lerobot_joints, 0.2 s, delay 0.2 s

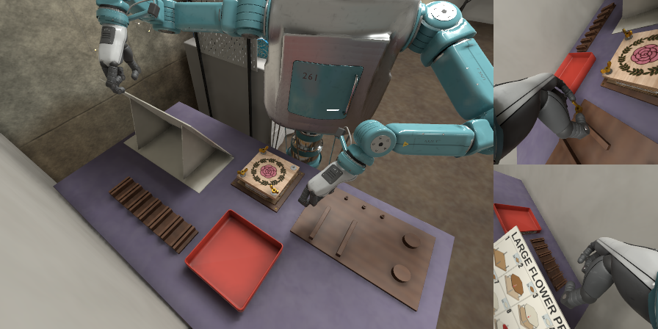R joints 133 102 -94 114 90 -85 10, 381 -491 324, 0 0 -100, 100 4 0, 29, tips 16 17 107, 16 77 107, 6 44 74. L joints 73 33 -83 112 47 -61 37, 462 27 88, 1 0 -100, -70 72 -1, 19, tips 17 -23 107, 17 -69 108, 7 -45 63. Torso joints 302. Base. Camera 830 -54 656, -61 -18 -77, -25 97 -3
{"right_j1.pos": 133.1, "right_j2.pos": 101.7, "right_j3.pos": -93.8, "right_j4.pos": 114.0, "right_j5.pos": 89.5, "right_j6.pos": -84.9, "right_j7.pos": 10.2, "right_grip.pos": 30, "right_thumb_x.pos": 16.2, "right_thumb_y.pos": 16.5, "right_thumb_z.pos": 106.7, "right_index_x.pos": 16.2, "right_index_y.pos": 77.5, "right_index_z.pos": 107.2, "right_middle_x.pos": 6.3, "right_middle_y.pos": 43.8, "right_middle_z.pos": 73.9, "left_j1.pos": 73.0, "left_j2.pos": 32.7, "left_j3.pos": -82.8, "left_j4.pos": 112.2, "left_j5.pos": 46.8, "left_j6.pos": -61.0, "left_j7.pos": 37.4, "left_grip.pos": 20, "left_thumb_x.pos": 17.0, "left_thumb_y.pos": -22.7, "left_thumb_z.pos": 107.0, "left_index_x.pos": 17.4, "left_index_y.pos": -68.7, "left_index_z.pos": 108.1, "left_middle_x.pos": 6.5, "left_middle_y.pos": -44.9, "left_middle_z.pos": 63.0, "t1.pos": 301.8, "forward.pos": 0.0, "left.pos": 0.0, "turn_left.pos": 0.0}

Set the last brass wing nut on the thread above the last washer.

{"right_j1.pos": 133.1, "right_j2.pos": 101.7, "right_j3.pos": -93.8, "right_j4.pos": 114.0, "right_j5.pos": 89.5, "right_j6.pos": -84.9, "right_j7.pos": 10.2, "right_grip.pos": 31, "right_thumb_x.pos": 16.0, "right_thumb_y.pos": 15.9, "right_thumb_z.pos": 106.6, "right_index_x.pos": 16.1, "right_index_y.pos": 77.5, "right_index_z.pos": 107.2, "right_middle_x.pos": 6.3, "right_middle_y.pos": 43.8, "right_middle_z.pos": 74.0, "left_j1.pos": 74.1, "left_j2.pos": 31.0, "left_j3.pos": -85.4, "left_j4.pos": 118.9, "left_j5.pos": 52.7, "left_j6.pos": -59.1, "left_j7.pos": 27.4, "left_grip.pos": 4, "left_thumb_x.pos": 17.1, "left_thumb_y.pos": -25.7, "left_thumb_z.pos": 105.4, "left_index_x.pos": 18.3, "left_index_y.pos": -62.8, "left_index_z.pos": 106.1, "left_middle_x.pos": 6.5, "left_middle_y.pos": -44.9, "left_middle_z.pos": 62.9, "t1.pos": 301.6, "forward.pos": -0.1, "left.pos": 0.0, "turn_left.pos": 0.0}
